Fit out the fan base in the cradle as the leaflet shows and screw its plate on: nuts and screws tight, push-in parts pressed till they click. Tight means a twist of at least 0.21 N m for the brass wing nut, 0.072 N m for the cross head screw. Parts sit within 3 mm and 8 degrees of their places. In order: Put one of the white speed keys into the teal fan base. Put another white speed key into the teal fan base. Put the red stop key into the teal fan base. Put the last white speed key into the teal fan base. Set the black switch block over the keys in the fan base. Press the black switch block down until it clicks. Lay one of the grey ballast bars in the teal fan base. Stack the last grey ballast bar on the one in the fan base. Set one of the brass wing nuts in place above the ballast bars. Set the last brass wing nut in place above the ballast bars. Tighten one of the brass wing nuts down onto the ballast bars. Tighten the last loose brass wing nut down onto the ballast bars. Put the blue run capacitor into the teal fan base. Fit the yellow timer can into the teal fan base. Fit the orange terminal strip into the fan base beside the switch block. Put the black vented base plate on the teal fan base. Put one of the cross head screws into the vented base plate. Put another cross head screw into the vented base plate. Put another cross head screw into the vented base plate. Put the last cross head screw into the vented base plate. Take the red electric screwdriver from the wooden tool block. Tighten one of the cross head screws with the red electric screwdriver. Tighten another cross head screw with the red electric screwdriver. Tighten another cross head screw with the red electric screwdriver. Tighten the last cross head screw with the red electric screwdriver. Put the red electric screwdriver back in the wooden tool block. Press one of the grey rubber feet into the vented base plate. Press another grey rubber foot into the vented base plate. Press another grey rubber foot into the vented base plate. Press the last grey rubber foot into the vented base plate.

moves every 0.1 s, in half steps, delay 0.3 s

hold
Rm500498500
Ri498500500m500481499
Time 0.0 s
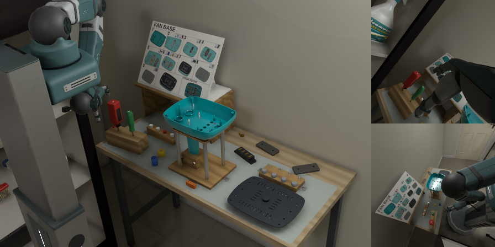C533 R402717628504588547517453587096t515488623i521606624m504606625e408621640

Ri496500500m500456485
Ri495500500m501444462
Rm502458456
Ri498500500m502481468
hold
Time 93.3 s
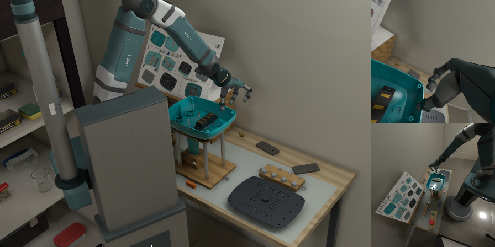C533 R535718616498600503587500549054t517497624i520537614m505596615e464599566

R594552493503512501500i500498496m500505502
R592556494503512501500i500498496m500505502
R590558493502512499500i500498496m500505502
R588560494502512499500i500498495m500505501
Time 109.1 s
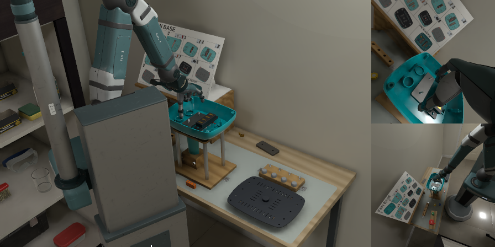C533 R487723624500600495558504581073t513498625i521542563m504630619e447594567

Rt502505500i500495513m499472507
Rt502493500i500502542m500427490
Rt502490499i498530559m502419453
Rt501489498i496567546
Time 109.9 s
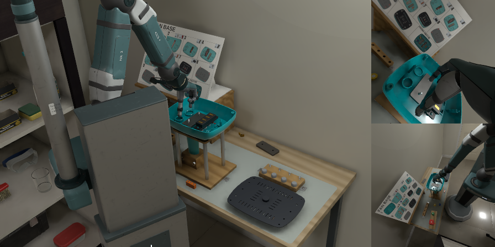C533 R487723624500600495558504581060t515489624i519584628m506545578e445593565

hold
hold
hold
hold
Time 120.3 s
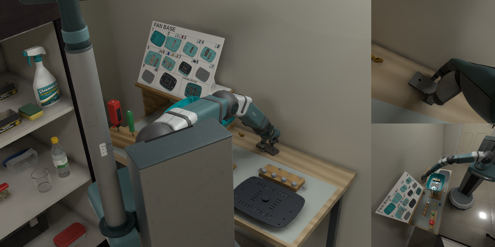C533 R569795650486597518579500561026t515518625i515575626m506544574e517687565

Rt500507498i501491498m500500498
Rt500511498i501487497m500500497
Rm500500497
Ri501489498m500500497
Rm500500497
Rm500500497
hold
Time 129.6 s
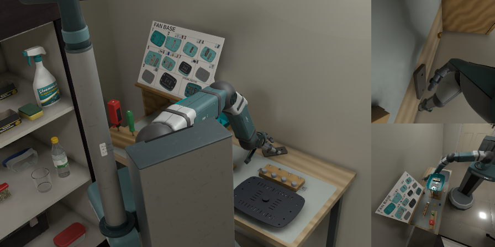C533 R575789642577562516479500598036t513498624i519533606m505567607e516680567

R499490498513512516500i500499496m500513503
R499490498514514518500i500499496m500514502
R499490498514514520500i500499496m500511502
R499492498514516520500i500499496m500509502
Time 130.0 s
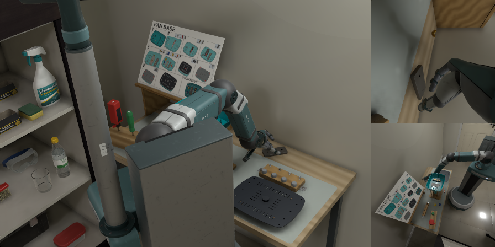C533 R575788642572568515487492599043t513498624i519530600m504582613e516678567

R499490496517516521500i499500496m500506502
R499488496517516521500i500500496m500505502
R501488497518518523500i500500496m500505502
R500490496518518523500i500500496m500505502
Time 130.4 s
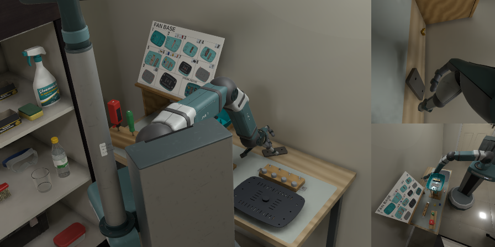C533 R574787641562577516501479598050t513498624i519529594m505598616e517675566

R500490496520518524500i500500496m500505501
R499488496520518524500i500501496m500505501
R499488496520518524500i500501496m500505501
R500490496520518524500i500501496m500505501
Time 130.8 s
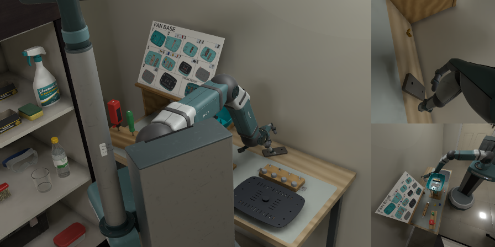C533 R573784641551584519518468593054t513498624i519529589m504604619e518672565

R500490496518518525500i500501496m500505501
R499490496518518525500i500501496m500505501
R499490496520516522500i500501496m500505501
R500492496516514519500i500501496m500505500
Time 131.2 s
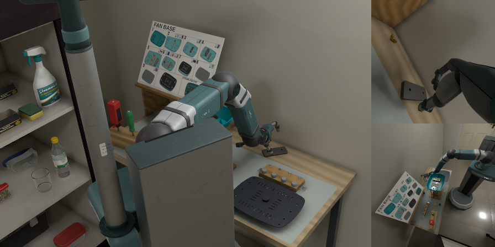C533 R573782640538589526538459583057t513498624i519530583m504611620e519670565

R501496497510510513500i500501496m500505500
Ri500501496m500505500
Ri500502496m500505500
R499500498i501502496m500505499
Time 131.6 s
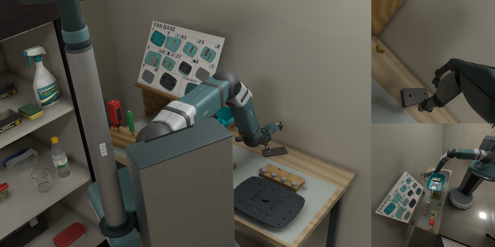C533 R572780640527590534553457573061t513498624i519532578m504617621e520669564

Ri501502497m500505499
Ri501502497m500505499
Ri500502497m500505499
Ri500502497
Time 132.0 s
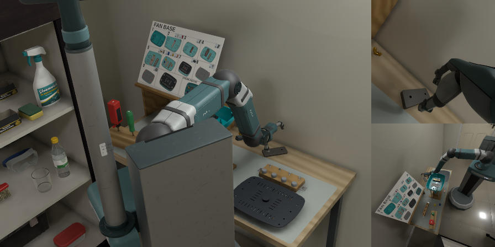C533 R572780640526590534554457572065t513498624i519534574m504623621e520668564

Ri500503497
Ri500503497
Ri500503497
R500502500504504505500i501503497
R501504502508510514500i501503497
R501508502509514522500
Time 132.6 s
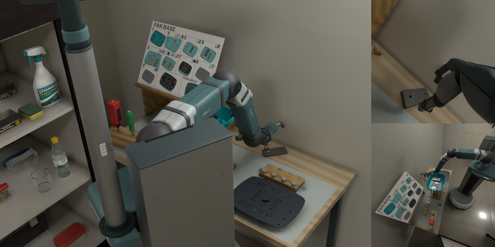C533 R572780640526590534554457572071t513498624i520538568m504630619e520668564

R501510502511516528500
R501510502513518527500
R501508502513518527500
R501510502512520530500
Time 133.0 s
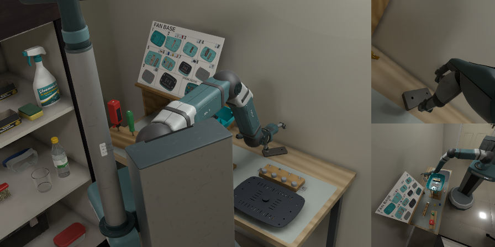C533 R572781640520591537562460567073t513498624i521542564m504630619e520669564

R501510502512520530500
R501512502513520527500
R501512502513520527500
R501512502511520528500
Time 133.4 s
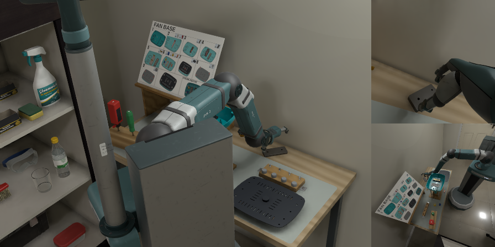C533 R572784641506590543578469554073t513498624i521542564m504630619e520671564

R501510502510520526500
R498516501512520525500
R498522501512520525500
R500532500507514519500
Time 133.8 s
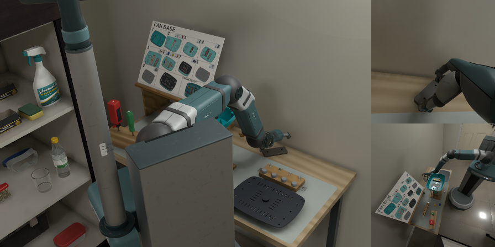C533 R571786642494586551591483539073t513498624i521542564m504630619e521673564

R502540499503506507500
R501534497501502502500
R499516498
hold
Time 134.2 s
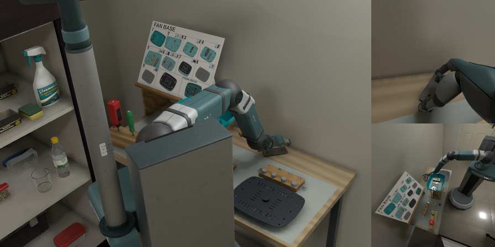C533 R571790642488580558597497525073t513498624i521542564m504630619e520678564

hold
R502504499m500499501
Rm500485506
Rm499484507
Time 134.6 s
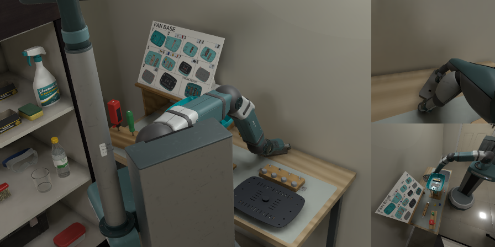C533 R571794642487580559597498524073t514498624i521542564m504630619e520682563

Rt501510500m499484506
Rt502517500m499483505
Rt502515500m498483504
Rm497483504
hold
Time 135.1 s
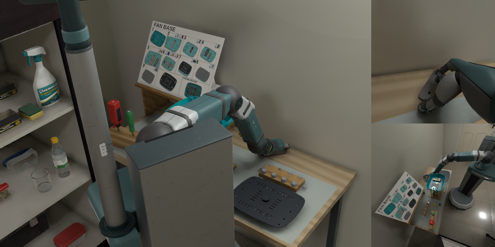C533 R571794642487580559597497524067t514499624i521542564m504619624e520682563

hold
Rt500511500
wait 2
R496504500493496498500
R496504500485490495500
R496504501481486495500
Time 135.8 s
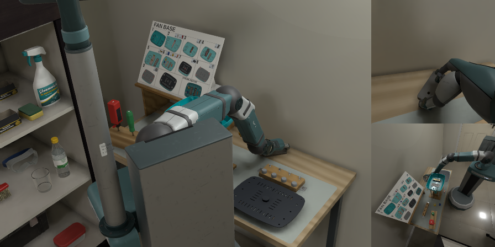C533 R571794642488580559597496525061t515504624i521542564m504618625e520682563

R498504501479486495500
R497504503479484495500
R497506503479484495500
R495506504479482495500
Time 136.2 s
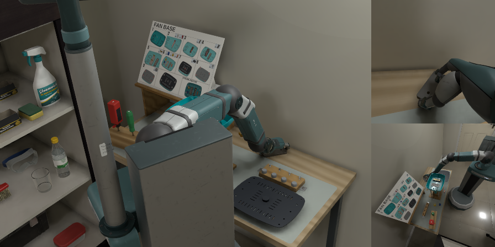C533 R571794642488584552595495531061t517504624i521542564m502617625e520681563

R493506505481482495500
R494506507481482495500
R494506507481480495500t496511500m502485504
R493508505482480492500
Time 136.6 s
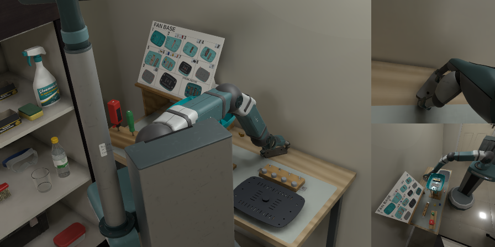C533 R572794641487591538591495542061t518503624i521542564m501616625e521680563

R491508506482480492500
R493508503482480492500t495511500
R493508503484478491500t494511500
R493508503486478491500
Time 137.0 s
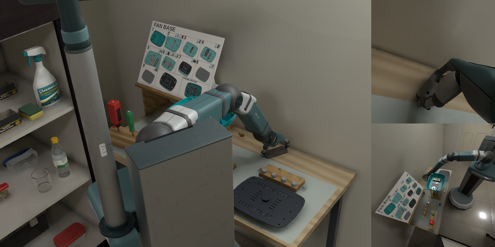C533 R572795641488596524583497555061t519503624i521542564m501616625e520681564

R494508500486478491500
R496508500486478491500m503486503
R497508499487478490500t494511500
R497508499489478489500
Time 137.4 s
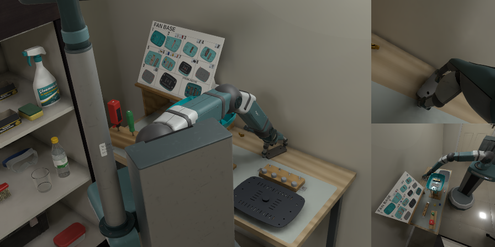C533 R572795641491599513575498566061t519503624i521542564m501616625e520681564

R496508500490480491500
R497508499493488494500
hold
hold
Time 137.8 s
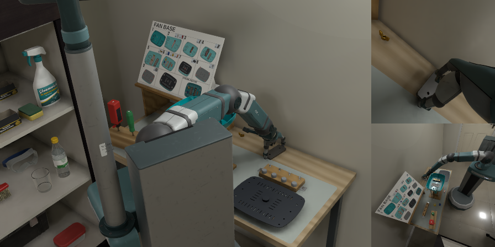C533 R572795641497600503565499576061t517503624i521542564m502615625e519682564

hold
hold
R501474491
R506438478498502501500
R514404469500504500500
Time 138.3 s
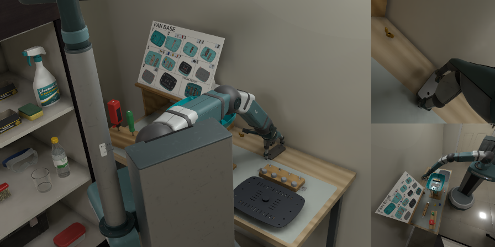C533 R572795641499600501561500579061t517502624i521542564m502615625e519682564

R513392456500506500500
R508390450498506501500
R502394445498504501500
R489398440498504501500
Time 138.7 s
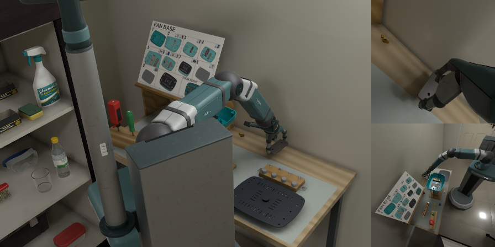C533 R574782636499600500563500578062t514502624i521542564m503615625e521669563

R477404436500504500500
R464408435
R456412436
R448414439
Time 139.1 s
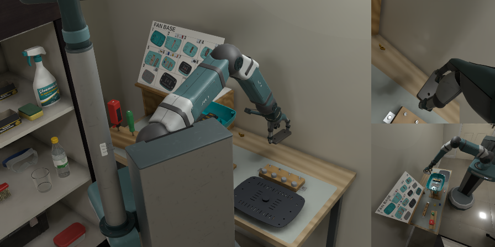C533 R573761624499600500566501575062t514502624i521542564m503615625e520644557

R442416441500498500500
R437418443
R434420442498496501500
R435422439
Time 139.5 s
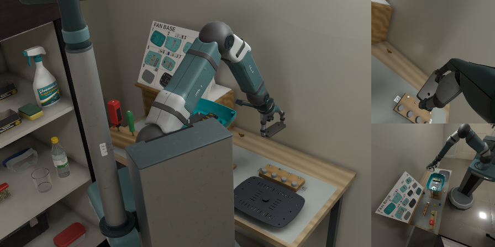C533 R563743611499600501567500575062t514502624i521542564m503615625e513623548

R435424438
R433428434500498500500
R431438433500496500500
R434454436498496501500
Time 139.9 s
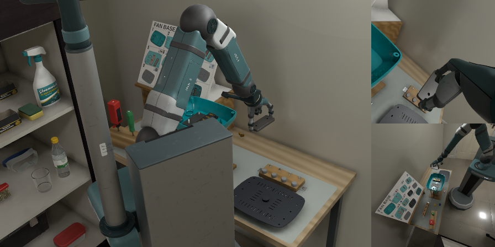C533 R549727598500600500565500576062t514502624i521542564m503615625e501606535

R442472445
R465486466498498501500
hold
R499498498
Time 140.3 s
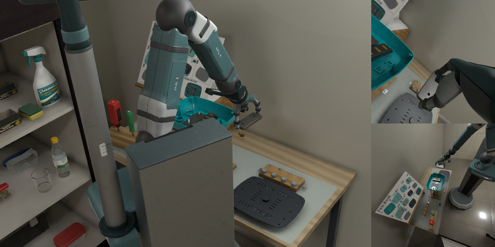C533 R535716585500600501564500577062t514502624i521542564m503615625e487594520

hold
B501500501
B509500511
B523501528
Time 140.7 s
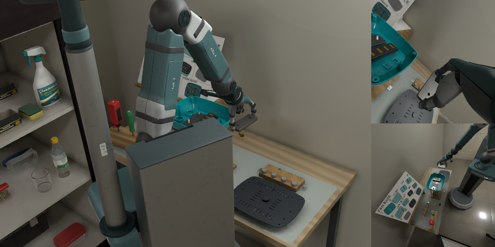C533 R532715582499600500563500577062t514502624i521542564m503615625e484592516

R498498505 B537501545
R494500507 B544502553
B543502553
B535502544
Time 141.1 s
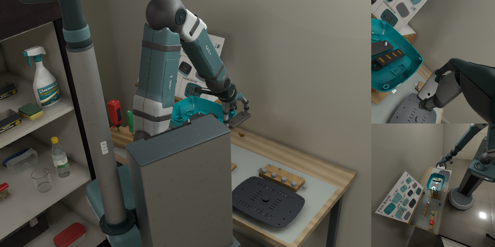C533 R521715593499600500558500582062t514502624i521542564m503615625e477592524

B521501525
R503496497 B512500505
R507496495 B517500491
B531500485
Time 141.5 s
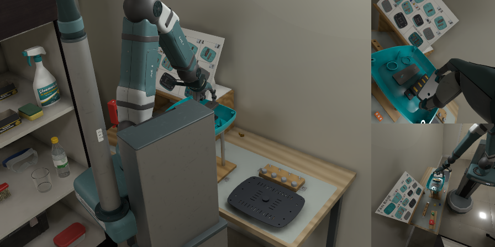C533 R499716611500600500547501588062t514502624i521542564m503615625e466592535

B543499481
B547499478
B541499482
B526500489
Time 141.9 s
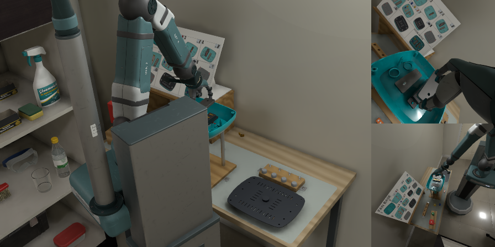C533 R497715617499600500549500587062t514502624i521542564m503615625e461592542

hold
hold
hold
hold
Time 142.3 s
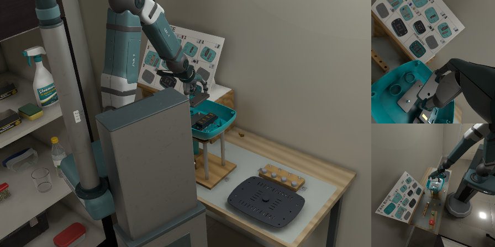C533 R493716628500600499553501585062t514502624i521542564m503615625e453592555

hold
hold
hold
hold
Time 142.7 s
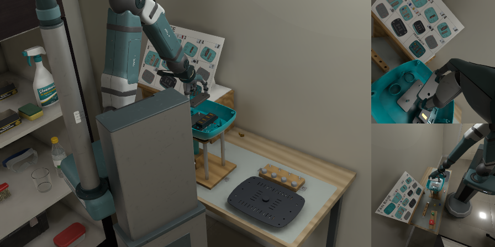C533 R493715627500600500553500585062t514502624i521542564m503615625e453592555

hold
hold
R490486495
R478484494503500501500
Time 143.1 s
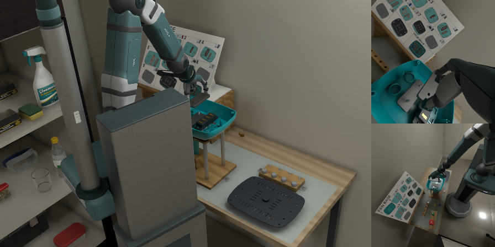C533 R493715627499600500553500585062t514502624i521542564m503615625e453592555

R476522492503500501500
R480570493
R489582500
R496566500500500500500
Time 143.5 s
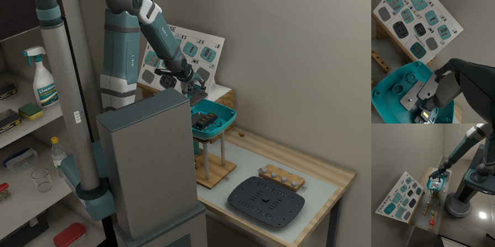C533 R490716626499600501553500585062t514502624i521542564m503615625e452592555

R499534498
hold
R500498500
hold
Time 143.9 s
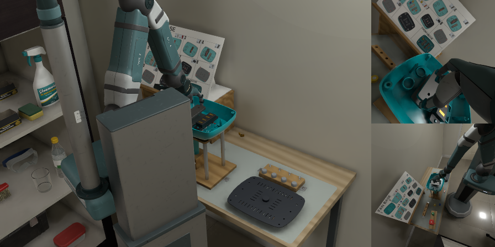C533 R488729626498600501553500585062t514502624i521542564m503615625e458597565

hold
hold
hold
R501498502501506504500
R501500502503510507500
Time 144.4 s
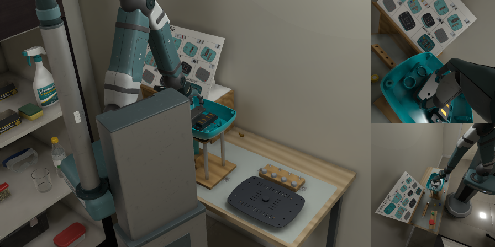C533 R488730626498600501553500585062t514502624i521542564m503615625e459597567

R503502501502508506500
R502504499
R500504500
R500504500
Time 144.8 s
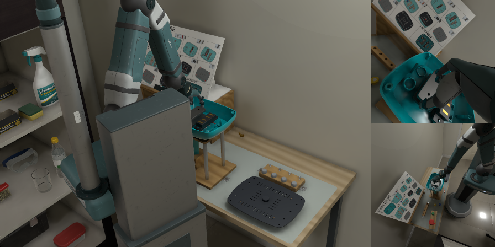C533 R488730626495600502556501583062t514502624i521542564m503615625e459598567

R500502500
R501502497
hold
R500500500
